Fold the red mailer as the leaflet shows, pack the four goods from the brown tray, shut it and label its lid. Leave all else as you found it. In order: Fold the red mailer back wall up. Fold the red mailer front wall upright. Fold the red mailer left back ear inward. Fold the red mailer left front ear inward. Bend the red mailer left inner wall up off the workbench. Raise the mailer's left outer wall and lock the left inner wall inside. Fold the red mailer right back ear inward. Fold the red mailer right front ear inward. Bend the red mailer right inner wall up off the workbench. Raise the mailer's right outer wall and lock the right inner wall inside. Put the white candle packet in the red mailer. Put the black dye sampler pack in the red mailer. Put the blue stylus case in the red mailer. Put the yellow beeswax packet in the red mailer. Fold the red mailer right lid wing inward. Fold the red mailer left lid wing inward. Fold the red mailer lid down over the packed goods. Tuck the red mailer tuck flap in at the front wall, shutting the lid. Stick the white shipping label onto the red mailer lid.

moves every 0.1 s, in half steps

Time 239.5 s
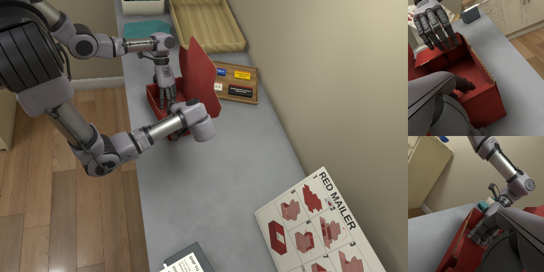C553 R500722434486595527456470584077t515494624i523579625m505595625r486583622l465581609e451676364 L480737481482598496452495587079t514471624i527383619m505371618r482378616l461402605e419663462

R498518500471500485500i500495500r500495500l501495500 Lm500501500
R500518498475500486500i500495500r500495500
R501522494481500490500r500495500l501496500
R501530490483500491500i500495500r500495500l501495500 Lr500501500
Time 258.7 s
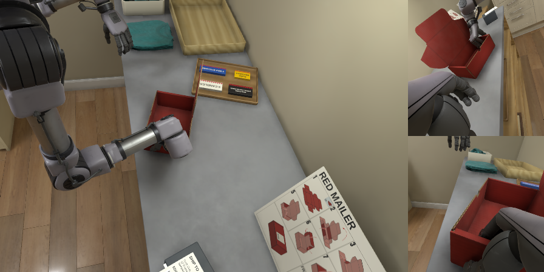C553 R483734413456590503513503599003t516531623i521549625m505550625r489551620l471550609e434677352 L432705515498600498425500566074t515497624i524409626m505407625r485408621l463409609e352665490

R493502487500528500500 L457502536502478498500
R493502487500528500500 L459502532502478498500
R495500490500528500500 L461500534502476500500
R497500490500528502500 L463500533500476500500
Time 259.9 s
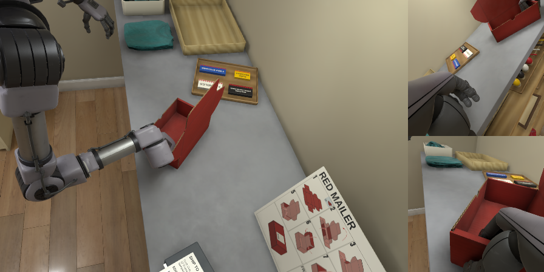C553 R482734410461590518548503587003t517531624i521549625m505550626r489551620l471550609e421675343 L412705534500600500402500519073t515497624i524409626m505409625r485409621l463409609e320628508

Rl499500500
hold
Rt503521493i499489495m500492496r500500501l499500500
R498502498500500502500t501507498i500496498m500497498r500500501
R500502498t500499500i500501500m500501500r500500499
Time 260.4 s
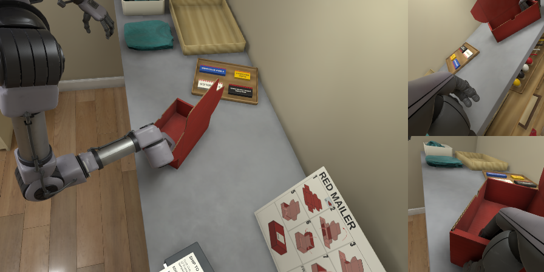C553 R482734410461590518548503587005t517530624i521550625m505550626r489551621l471551609e420675343 L412705534501600500402501519073t515497624i524409626m505409625r485409621l463409609e320628508

R500500498r500501499
R500496498i500501500m500501500l500501500
R498490498t500500499i500501500m500501500r500502500l500502500
R496480500500500500500t500498500i500503500m500503500r500504500l499503500
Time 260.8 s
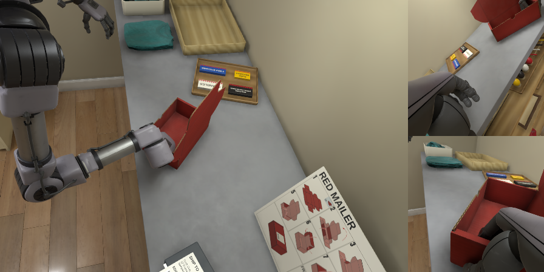C553 R482733410460590518548504587009t517528623i521552625m505552626r489553620l471552609e420675343 L412705534501600500402501519073t515497624i524409626m505409625r485409621l463409609e320628508

R494466499t500495500i501511501m500508500r499508501l499505500
R492456499500500498500t499492501i501515500m500512500r499510501l497514500
R492446497t499491501i501515500m500512499r499513501l496517500
R490440499500496498500t499491501i501513500m500514500r499514501
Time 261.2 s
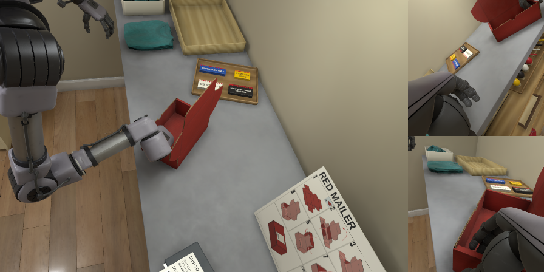C553 R480722409462591518548503588032t516519624i522567625m505565625r488566621l468567609e417674342 L412705534501600500402501519073t515497624i524409626m505409625r485409621l463409609e320628508

R486432499504490496500m500511500l498510500
R478432498504486496500t499498500
R457446494501480494500t500501500
R445462495499478494500t500502500r500501500
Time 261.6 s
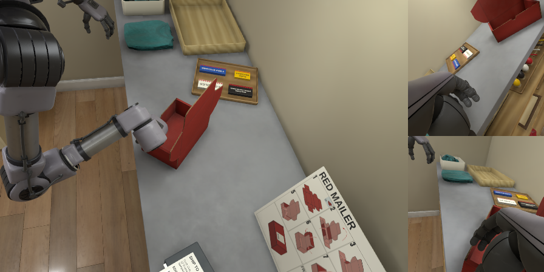C553 R475710409464592515539500592042t515516625i523573626m505574626r487573621l466574609e413673342 L413705534501600500402501519073t515497624i524409626m505409625r485409621l463409609e320628508

R459480496498484496500t500503500
Rt500503500
hold
R500502500
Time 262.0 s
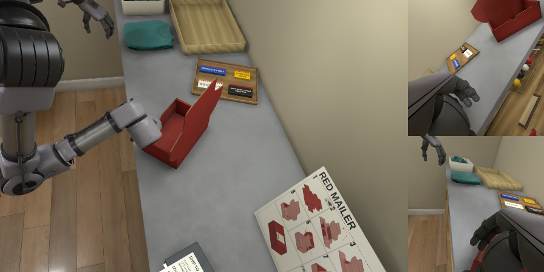C553 R470707408465593512533500594039t515519625i523573626m505574626r487574621l466574609e408672345 L413705534501600500402501519073t515497624i524409626m505409625r485409621l463409609e320628508

hold
R500500500 B499502496
B499505490
B498509483
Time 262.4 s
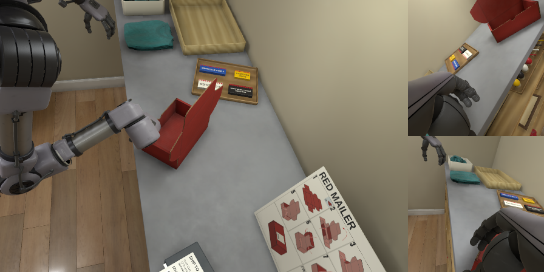C553 R469708407465593513535500594039t515519625i523573626m505574626r487574621l466574609e407672345 L414706534500600500402500521073t515497624i524409626m505409625r485409621l463409609e321628510

L500500502 B497514476
B496517469
B496521462
B495524455
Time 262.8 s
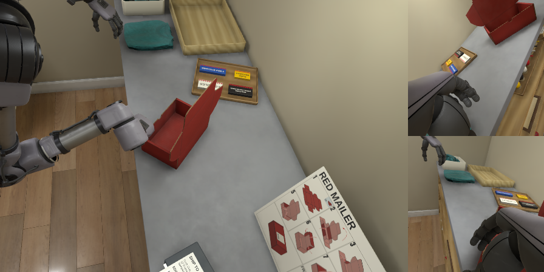C553 R464708406466593516544500590039t515519625i523573626m505574626r487574621l466574609e397672349 L422706538500600500405500531073t515497624i524409626m505409625r485409621l463409609e326628521

B494528450
B494530445
B494533440
B493536434
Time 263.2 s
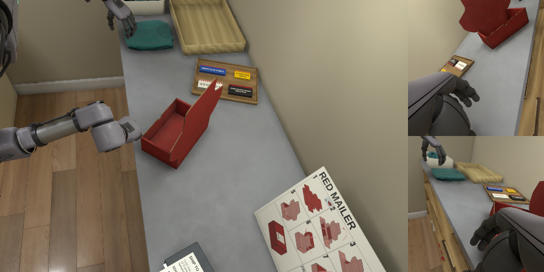C553 R454707404470593522559500581039t515519625i523573626m505574626r487574621l466574609e379672360 L437706541500600500412500547073t515497624i524409626m505409625r485409621l463409609e339628541

B493538431
B493539427
B493542423
B493543422
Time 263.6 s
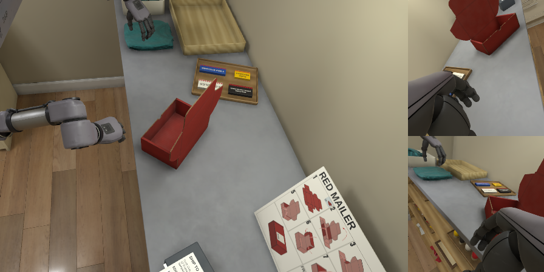C553 R442708404475593528576500565039t515519625i523573626m505574626r487574621l466574609e360672377 L456706542500600500425500566073t515497624i524409626m505409625r485409621l463409609e360628563

B492545419
B492546416
B492546416
R502500500500500500500 B493546417
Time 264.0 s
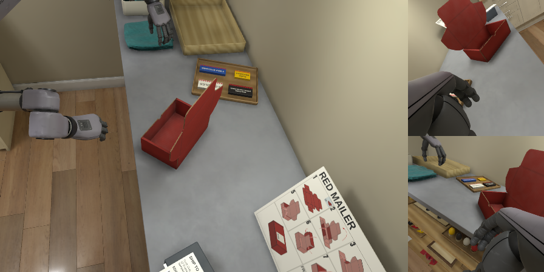C553 R428708407483593534590500544039t515519625i523573626m505574626r487574621l466574609e342672402 L477706537500600500444500583073t515497624i524409626m505409625r485409621l463409609e389628582

B493546417
B492545418
B492543419
B493542422
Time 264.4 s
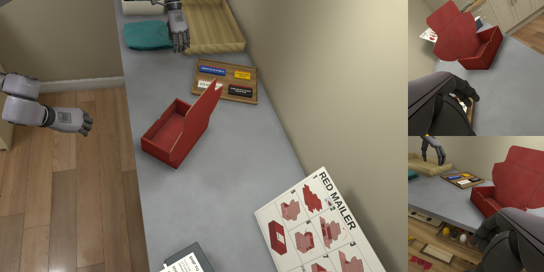C553 R418708413491593537597500523039t515519625i523573626m505574626r487574621l466574609e332672430 L493706529500600500463500593073t515497624i524409626m505409625r485409621l463409609e422628593

B493541425
B493539429
B493537432
B494535436
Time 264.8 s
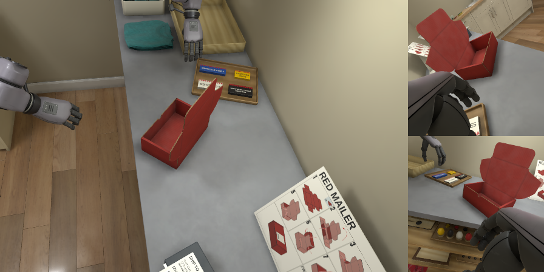C553 R409708421500593538600500501039t515519625i523573626m505574626r487574621l466574609e329672457 L508706518500600500485500599073t515497624i524409626m505409625r485409621l463409609e453628595

R500500500 B494532442
B494528448
B495525453
B496522460
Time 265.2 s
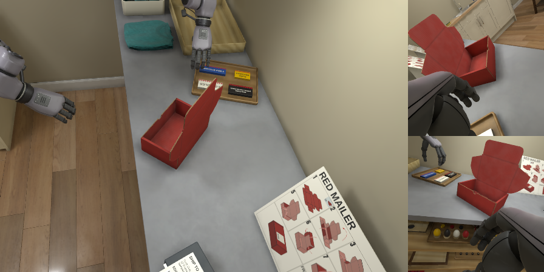C553 R403708429506593537599500483039t515519625i523573626m505574626r487574621l466574609e330672476 L518706506500600500503500600073t515497624i524409626m505409625r485409621l463409609e475628593

B496518467
B496515472
B497511480
B498507486
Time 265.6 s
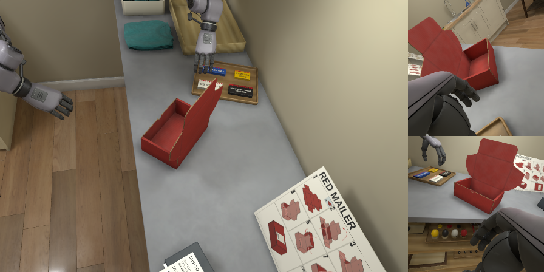C553 R401708432509593537597500476039t515519625i523573626m505574626r487574621l466574609e332672487 L521706501500600500510500600073t515497624i524409626m505409625r485409621l463409609e487628590

B499504493
hold
hold
hold
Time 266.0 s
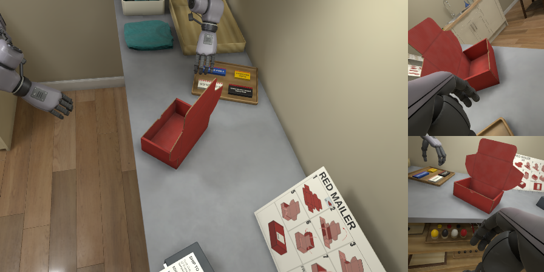C553 R401708433509593536597500475039t515519625i523573626m505574626r487574621l466574609e333672488 L522706500500600500511500599073t515497624i524409626m505409625r485409621l463409609e489628590

L511532507t500499500m500501500r500501500
L521562512500498500500t500495500i500504500m500504500r500505500l501503501
L517576509t500497500i500501500m500501500l501504501
L515578507502498500500t500492500i500504500m500502500
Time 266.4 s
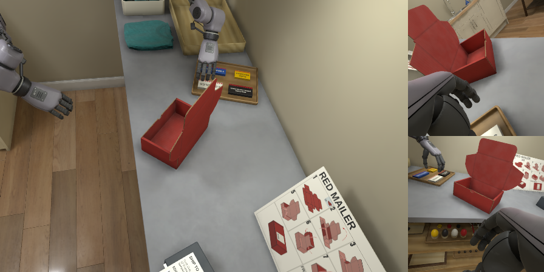C553 R401708433509593536597500475039t515519625i523573626m505574626r487574621l466574609e333672488 L525719502499600499510501599067t515494624i524412626m505411625r486413621l464413610e482641585

L508578505t500499500i500502500m500502500
L502574504t500497500m500502500
L498558502t500502500i500501500m500502500
L498540500
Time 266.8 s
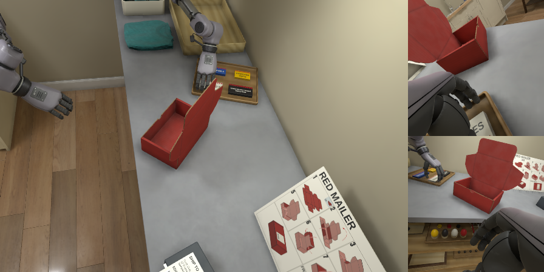C553 R401708433509593536597500475039t515519625i523573626m505574626r487574621l466574609e333672488 L526733503499600500510500600063t515491624i524414626m505413625r486414621l464413610e475654576

L494524501
L488514503
L480508504
L474502504
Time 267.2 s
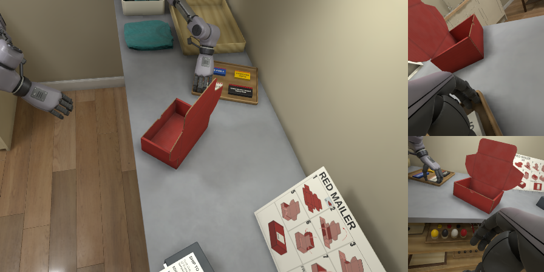C553 R401708433509593536597500475039t515519625i523573626m505574626r487574621l466574609e333672488 L523736503500600500510500600063t515492624i524414626m505414625r486414621l464413610e472656575

L466500507500502500500
L461500511500504500500
L461500511500504500500
L461500511500504500500i500499500
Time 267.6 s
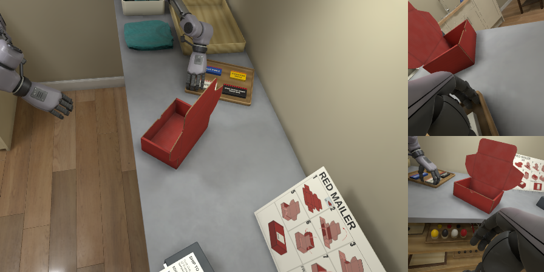C553 R401708433509593536597500475039t515519625i523573626m505574626r487574621l466574609e333672488 L515736505500600500512500599063t515492624i524415626m505414625r486414621l464413610e468655581

L465502509
L465500509500502500500
L465500509500502500500
L467502509
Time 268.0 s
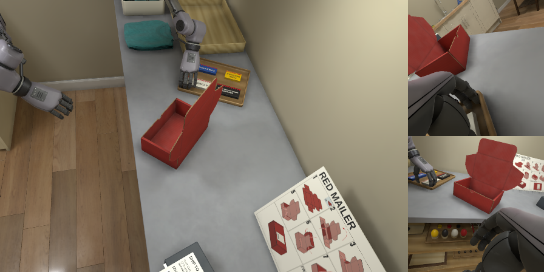C553 R401708433509593536597500475039t515519625i523573626m505574626r487574621l466574609e333672488 L507736507501600500513500599063t515492624i524414626m505414625r486414621l464413610e464653585

L480500504
hold
hold
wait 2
Lt501500500
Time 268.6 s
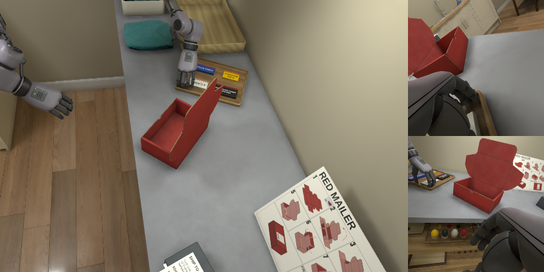C553 R401708433509593536597500475039t515519625i523573626m505574626r487574621l466574609e333672488 L506736508500600500513500599064t515493624i524414626m505414625r486414621l464413610e463653586

L500502498500502500500
hold
L500500500
hold
hold
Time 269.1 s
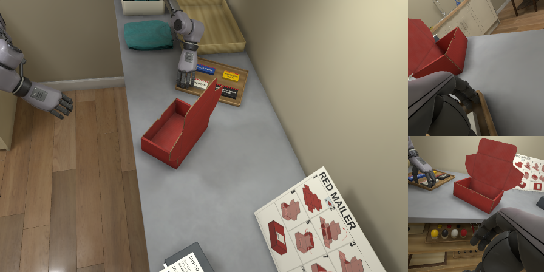C553 R401708433509593536597500475039t515519625i523573626m505574626r487574621l466574609e333672488 L506736508500600500514500599063t515492624i524414626m505414625r486414621l464413610e463653586

L514500499500508500500
L528500498500518500500
L536498497500518500500
L532498497500510500500
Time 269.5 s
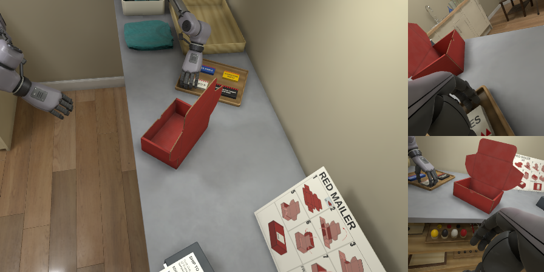C553 R401708432509593536597500475039t515519625i523573626m505574626r487574621l466574609e333672488 L511735507500600500524500597064t515492624i524414626m505414625r486414621l464413610e468653583

L528500498
L526500496
L526500494
L523500492
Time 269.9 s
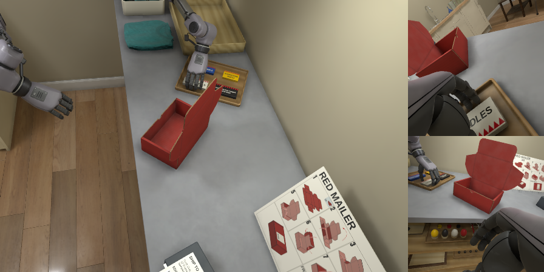C553 R401708433509593536597500475039t515519625i523573626m505574626r487574621l466574609e333672488 L516735506500600500525500597064t515492624i524414626m505414625r486414621l464413610e471654579

L514502495
L504500498500502500500
hold
hold
Lt500498500i500501500m500502500r500502500l500501500
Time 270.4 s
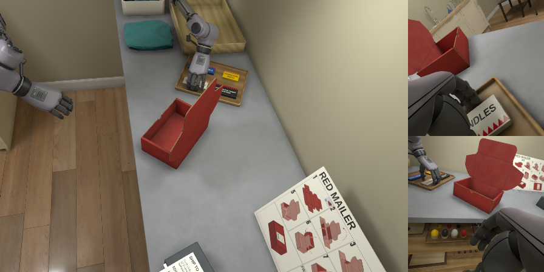C553 R401708433509593536597500475039t515519625i523573626m505574626r487574621l466574609e333672488 L518736505500600500526500597064t515492624i524414626m505414625r486414621l464414610e472655578

Lt500494500i500505500m500505500r501505500l501505500
Lt500491500i499508500m500508500r501509500l502508500
Lt499489500i499510500m500510500r501510500l502509500
Lt499489500i499511500m500511500r501511500l502509500
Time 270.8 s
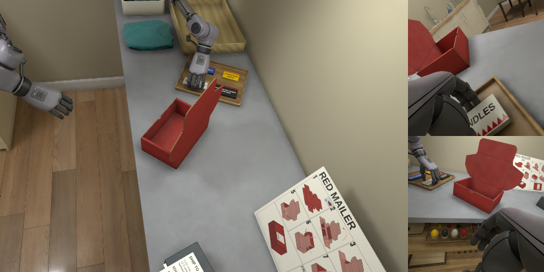C553 R401708433509593536597500475039t515519625i523573626m505574626r487574621l466574609e333672488 L518736505500600500526500597047t515484625i523422626m505423625r487423621l466423610e472655578

Lt500501500i500501500m500499500r500504500l501504500
Lt501495499i500500499m500498499r500501500
Lt501489498i500501499m500499499
Lt501487498i500504499m500502499
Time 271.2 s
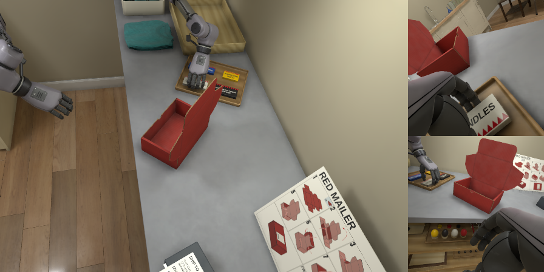C553 R401708433509593536597500475039t515519625i523573626m505574626r487574621l466574609e333672488 L518736505500600500526500597047t516483624i523422625m505422625r487424622l466426610e472655578

Li499507500m500504500
Lt500489499l500502500
hold
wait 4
L500476500
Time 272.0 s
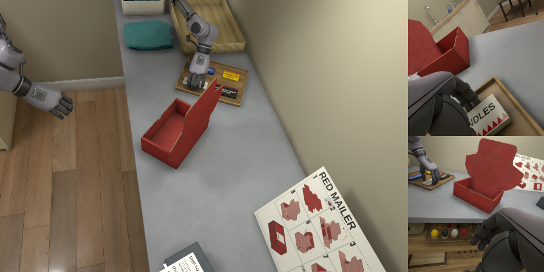C553 R401708432509593536597500475039t515519625i523573626m505574626r487574621l466574609e333672488 L518735505500600500526500597046t515483624i523422626m505423625r487424622l467428610e472655578

L500448496
L496426482
L491420461500502500500
L486428437500506500500
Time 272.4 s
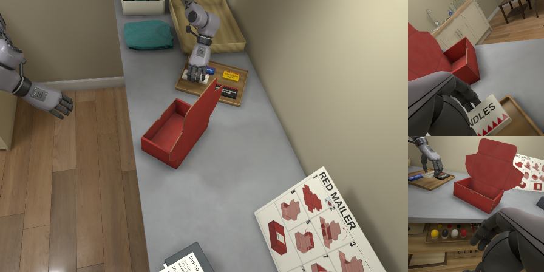C553 R401708433509593536597500475039t515519625i523573626m505574626r487574621l466574609e333672488 L517719500501600500527500596046t515484624i523423626m505423625r487424622l467428610e477647583

L489446423500508502500
L496466410500510502500
L503478401500514500500
L507488397500516500500
